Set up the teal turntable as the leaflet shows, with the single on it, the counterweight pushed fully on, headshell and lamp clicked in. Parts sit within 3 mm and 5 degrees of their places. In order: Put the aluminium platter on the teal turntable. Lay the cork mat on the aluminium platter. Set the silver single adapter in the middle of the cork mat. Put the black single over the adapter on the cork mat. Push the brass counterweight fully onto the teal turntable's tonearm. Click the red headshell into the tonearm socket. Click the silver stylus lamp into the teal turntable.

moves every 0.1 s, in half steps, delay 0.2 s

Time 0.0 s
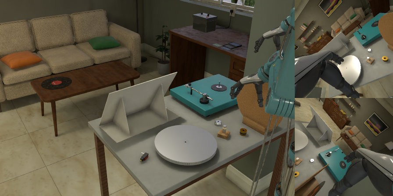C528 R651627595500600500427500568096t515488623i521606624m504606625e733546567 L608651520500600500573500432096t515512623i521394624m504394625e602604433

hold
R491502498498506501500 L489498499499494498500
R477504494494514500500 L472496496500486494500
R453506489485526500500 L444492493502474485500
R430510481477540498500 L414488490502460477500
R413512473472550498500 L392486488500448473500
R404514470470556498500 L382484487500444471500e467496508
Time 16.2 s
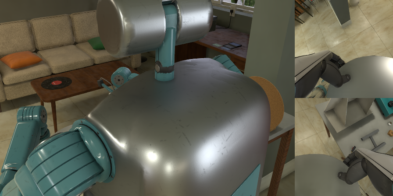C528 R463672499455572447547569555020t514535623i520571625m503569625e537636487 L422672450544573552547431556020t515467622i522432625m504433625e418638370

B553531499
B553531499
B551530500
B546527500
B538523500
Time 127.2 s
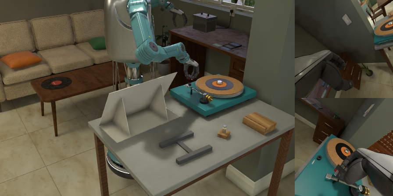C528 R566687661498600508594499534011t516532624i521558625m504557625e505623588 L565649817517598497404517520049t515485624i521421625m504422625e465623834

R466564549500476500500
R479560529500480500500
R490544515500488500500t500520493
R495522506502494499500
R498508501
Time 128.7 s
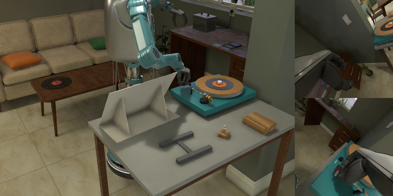C528 R558703672497600508579498562011t516532624i521558625m504557625e506631594 L565649817517598497404517520049t515485624i521421625m504422625e465623834

hold
R503500495
hold
hold
hold
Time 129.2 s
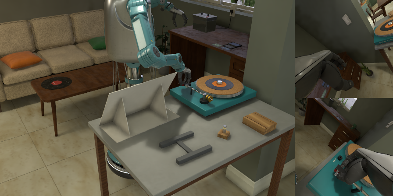C528 R559703670497600508579498562011t516532624i521558625m504557625e507630593 L565649817517598497404517520049t515485624i521421625m504422625e465623834

Rt501530488i499481492m501489495
Rt503537482i499476489m501486493
R503500497i499476488
R506500492t503538481i500475488m501485492
R509500487499500498500
R513500482
R515500479
R515502479498500499500
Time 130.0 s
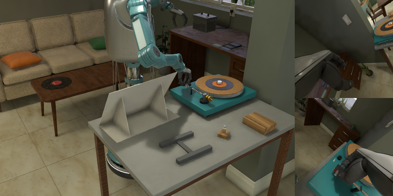C528 R559703670497600508578497562010t517533624i521558625m501556625e507629593 L565649817517598497404518520049t515485624i521421625m504422625e465623834

R515502481
hold
Rt502537481i499474487m503488494
R514502483
R511502486
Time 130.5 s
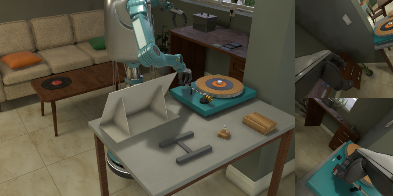C528 R560703669497600509578497562009t519533624i521558625m502555624e507628592 L565649818517598496404518520049t515485624i521421625m504422625e465623834

R508500491
R504500499
R499500504
R496500507
R495502510
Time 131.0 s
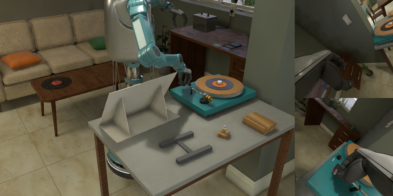C528 R560703669497600508578497562009t520533624i521558625m503556624e507629593 L565649817517598497404518520049t515485624i521421625m504422625e465623834

R495502510
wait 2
Rt500520493i499486495m501493497
Rt501500500i500500501m500499500
Rt500499500i500501500m500501500
R496502507t500499500i500502500m500502500
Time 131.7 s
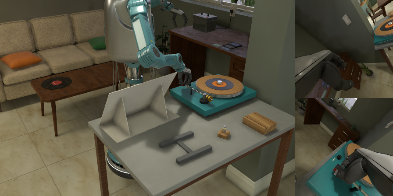C528 R560703670498600507578497562011t518531624i520559626m502556625e507630593 L565649817517598497404517520049t515485624i521421625m504422625e465623834

Rt501500499i500502499m500502499
Rt501499499i500503499m500502499
Rt500493500i500508500m500510500
Rt499491500i500509500m501511500
Rt498491501m501509501
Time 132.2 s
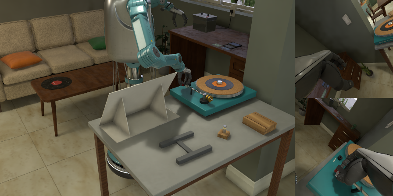C528 R559703671498600507578497562020t517527624i520563625m502562624e507630593 L565649817517598497404517520049t515485624i521421625m504422625e465623834

Ri501503500
Rt499500500m501501500
R501496498t499504500m501500500
R503488495
R505476494
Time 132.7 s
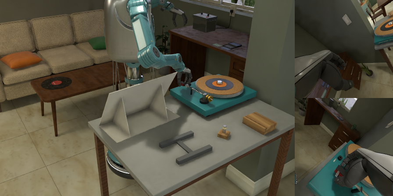C528 R559703671498600507578497562035t515520624i521570625m504570625e507630593 L565649817517598497404517520049t515485624i521421625m504422625e465623834

R503462495
R501446498
R501444498
R501454498
R499470498
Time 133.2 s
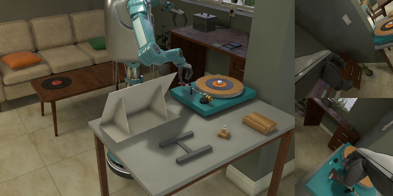C528 R560693670498600507578497562032t515523624i521570625m504570625e507626591 L565649817517598497404517520049t515485624i521421625m504422625e465623834

hold
hold
R500500500
hold
R504498491500504500500t500496500i500504500m500504500
R509496474500510500500
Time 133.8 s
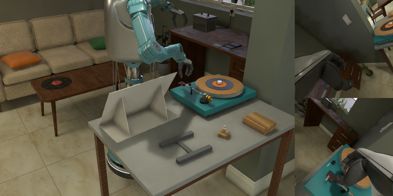C528 R560688669498600507578497562032t515523624i521570625m504570625e508622589 L565649817517598497404517520049t515485624i521421625m504422625e465623834

R520494446498520501500
R529494414498534501500
R538494393499542502500
R541496382498546501500
R544498379496548501500
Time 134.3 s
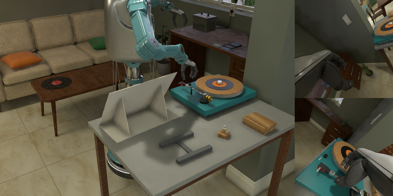C528 R565687655498600507589498546040t515519624i521574625m504574625e505616585 L565649817517598497404517520049t515485624i521421625m504422625e465623834

R543502377496548501500
R543506377496548501500
R543510377496550501500
R544512379496550501500
R544516379496548501500e509502502
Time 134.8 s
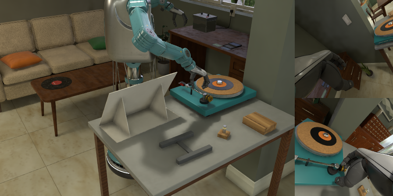C528 R576687623500600505600500504040t515519624i521574625m504574625e502604580 L565649817517598497404518520049t515485624i521421625m504422625e465623834

R544522379496546501500
R544526381496548499500
R543530381496548499500
R543532381496546501500
R544534385496546501500
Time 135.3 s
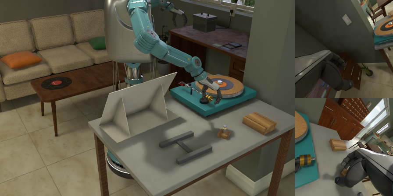C528 R588693591500600503592501461040t515519624i521574625m504574625e504606581 L565649817517598497404517520049t515485624i521421625m504422625e465623834

R542536392496544501500
R533534411496536501500
R523526437496526499500
R515516464498514499500
R506506486
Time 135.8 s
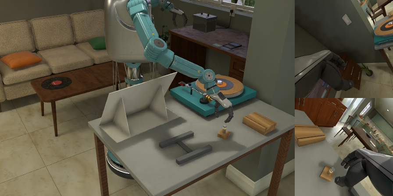C528 R597701563500600501571501429040t515519624i521574625m504574625e514620589 L565649817517598497404517520049t515485624i521421625m504422625e465623834

R501502498498500501500
hold
hold
R504506507
R508514512
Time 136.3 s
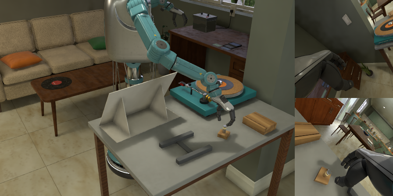C528 R599703560500600500568500427040t515519624i521574625m504574625e518623592 L565649817517598497404517520049t515485624i521421625m504422625e465623834

R512526519
R516534525498502501500
R512538521
R508538512
R504536505
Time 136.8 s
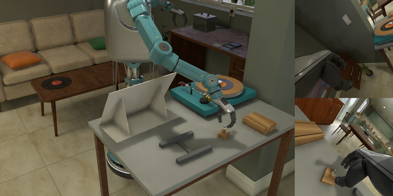C528 R602709565499600499567500426040t515519624i521574625m504574625e522628598 L565649817517598497404517520049t515485624i521421625m504422625e465623834

R501534502
R500524500
R500516500
hold
hold
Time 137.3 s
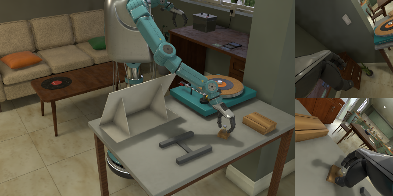C528 R602717565500600499567500426040t515519624i521574625m504574625e526631603 L565649817517598497404517520049t515485624i521421625m504422625e465623834

hold
Rt500507500i500495500m500494500
Rt500513500i500490500m500489500
Rt500513500i500489500m500488500
Rt500508500i500492500
Rt501504498i500497499m500498499
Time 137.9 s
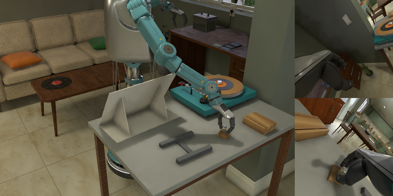C528 R602717565500600499567500426024t515528625i521567625m504566625e526631604 L565649817517598497404517520049t515485624i521421625m504422625e465623834

Rt500501500i500499500m500498500
Rm500499500
Rt501507498i499495499m500497499
Rt501515495i499490497m500495498
Rt502517494i499489496m500494498
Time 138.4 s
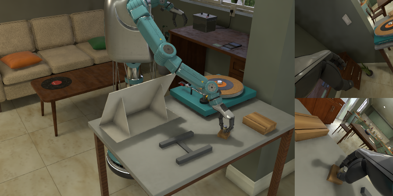C528 R602717565500600499567500426013t515533624i521562625m504561625e526631604 L565649817517598497404517520049t515485624i521421625m504422625e465623834

Rt501515495
hold
R500498500
R500492500
R500480500
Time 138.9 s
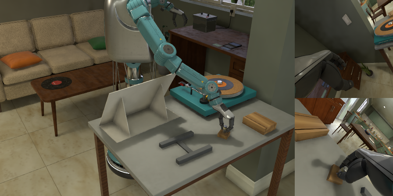C528 R602717565500600499567500426009t515536624i521560625m504559625e526631604 L565649817517598497404517520049t515485624i521421625m504422625e465623834

R499464502
R497448511502494499500e466468456
R493434527502488499500
R487428548500482500500
R482426568500474500500
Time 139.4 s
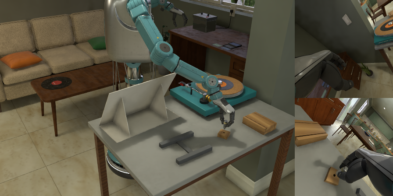C528 R602706568500600500570499429009t515536624i521560625m504559625e519625595 L565649817517598497404517520049t515485624i521421625m504422625e465623834

R477426580501468502500
R477430586502464501500
R476434590502464501500
R475438595502462501500
R475444599501460502500
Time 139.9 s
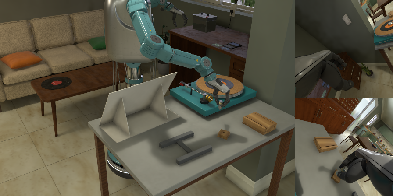C528 R597689586501600499586499448009t515536624i521560625m504559625e510614585 L565649817517598497404517520049t515485624i521421625m504422625e465623834

R475452601501460502500
R474460603502460501500
R472466606502458501500
R472474606502456499500
R473484608502456499500
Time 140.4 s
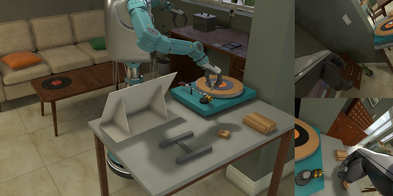C528 R589675615500600499599500485009t515536624i521560625m504559625e506604581 L565649817517598497404517520049t515485624i521421625m504422625e465623834

R472496610501456502500e515524510
R472506610501456502500
R473514608502456499500
R472524606502458499500
R474532603500458500500
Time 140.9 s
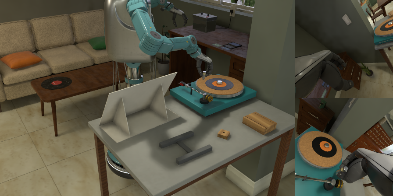C528 R583674641500600499598500521009t515536624i521560625m504559625e509609583 L565649817517598497404517520049t515485624i521421625m504422625e465623834

R474542603501460502500
R475548599500462500500
R475554595502462499500
R476558590502464499500
R478560583500466500500
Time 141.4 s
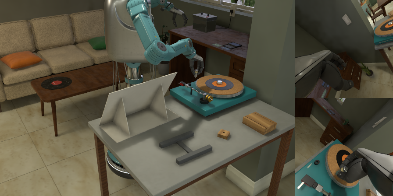C528 R576684668500600499583500555009t515536624i521560625m504559625e515625593 L565649817517598497404517520049t515485624i521421625m504422625e465623834

R483552570500472500500
R487540550500480500500
R493524527500490500500
R496510509502496499500
Rt500514495m501494497
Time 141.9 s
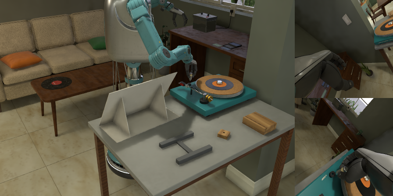C528 R571698686500600499566500575009t515536624i521560625m504559625e521637606 L565649817517598497404517520049t515485624i521421625m504422625e465623834

R499500498
hold
R500502500
R498506499501500498500
R498512499502500493500
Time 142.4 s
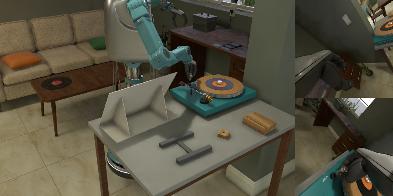C528 R571698687501600500566499575009t515536624i521560625m504559625e521637606 L565649817517598497404517520049t515485624i521421625m504422625e465623834

R497518497504500491500
R498520499504500491500
R498516499
R500512500501500498500
R500512500
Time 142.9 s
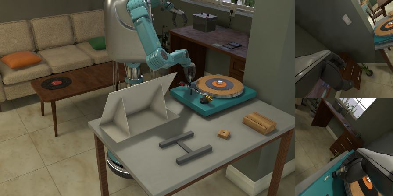C528 R570702686507600503566494575009t515536624i521560625m504559625e517639605 L565649817517598497404517520049t515485624i521421625m504422625e465623834

R500510500
R500506500
R500504500
hold
hold
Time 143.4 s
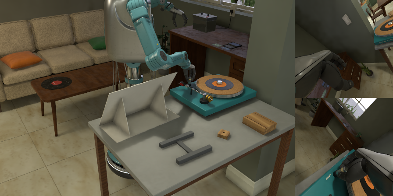C528 R570704686507600503566493575009t515536624i521560624m504559625e516639606 L565649817517598497404517520049t515485624i521421625m504422625e465623834

hold
Rt501507498i500495499m500497499
Rt501500500i500499500m500499500
Rt500499500i500501500m500501500
Rt500499500i500502500m500502500
Rt500499500i500502500m500503500
Rt500498500i500502500
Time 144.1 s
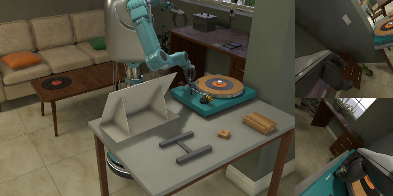C528 R570705686507600503566493575012t515533624i521561625m504560625e516639606 L565649817517598497404517520049t515485624i521421625m504422625e465623834

hold
Rt500498500m500501500
R500496500t500498500m500502500e505494496
R500488500t500498500i500501500
R500478500501500502500
R500470500498500507500
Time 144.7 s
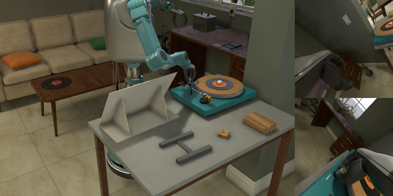C528 R570703686507600503566493575019t515530624i521563625m504564625e517638605 L565649817517598497404517520049t515485624i521421625m504422625e465623834

R504468501496500509500
R505472503496500509500
R502482501496500507500
hold
hold
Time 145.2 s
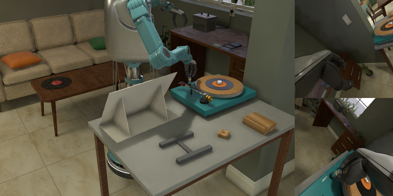C528 R571697686501600500566499575020t515530624i521564625m504565625e521636605 L565649817517598497404517520049t515485624i521421625m504422625e465623834

hold
Rt501502500i500499500m500498500
Rt501504500i500497500m500495500
Rt500504500
Rt500504500i500496500m500495500
Rt500503500i500496500m500495500
Rt500503500i500496500m500495500
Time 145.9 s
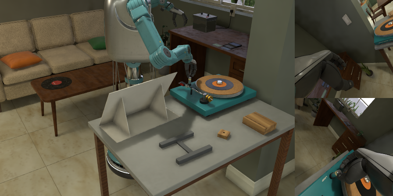C528 R571696686500600500566500575012t515533624i521561625m504560625e521636605 L565649817517598497404517520049t515485624i521421625m504422625e465623834

Rt500503500i500496500m500495500
Rt500503500i500496500m500495500
Rt500504500i500496500m500496500
Ri500496500
Rt500504500i500496500
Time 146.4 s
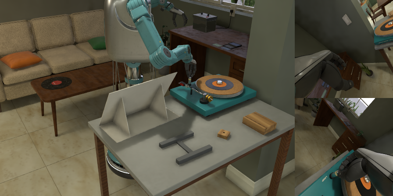C528 R571696686500600500566500575001t515538624i521555625m504552625e521636605 L565649817517598497404517520049t515485624i521421625m504422625e465623834

R502504499t500504500
R502506499t501509497i499494498m500496499
R500510500t502522490i498485493m500492496
R498516501t502516493i499488495m500495497
R499520498t503516493m501496497
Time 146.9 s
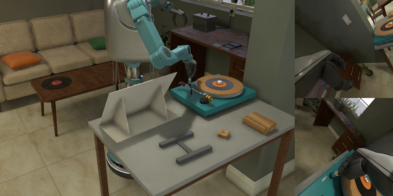C528 R571697686500600500566500575000t515542624i521552625m504549625e521636605 L565649817517598497404517520049t515485624i521421625m504422625e465623834

R499526496t505529485i501479489m501492495
R499528496t506537479i498475486m501490494
R499532498
hold
R504502501500500500500t505534480i498477487
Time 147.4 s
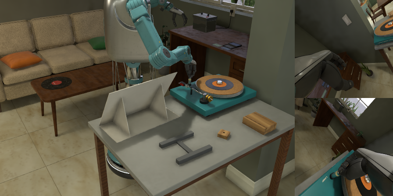C528 R571698687501600501566499575000t515544623i521550625m504545622e521636605 L564649817517598497404518520049t515485624i521421625m504422625e465623834

Rt505533481i498478488m500494496
Rt505531482
Rt506534479i497475486m500492495
hold
Rt505534479m499492495
